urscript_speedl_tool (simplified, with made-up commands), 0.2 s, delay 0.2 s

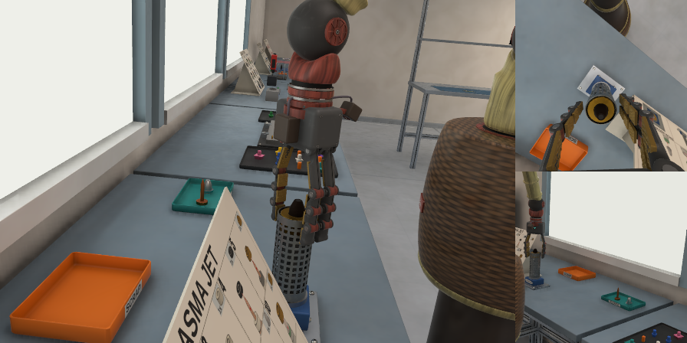R 80 283 635, 0 100 0, 56 0 -83, 75. Camera 460, 2 31 95, 100 -8 0

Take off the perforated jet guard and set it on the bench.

speedl(in_tool([0.003, 0.001, 0.005, 0.00, 0.00, 0.00]), a=5)
rq_move(109)
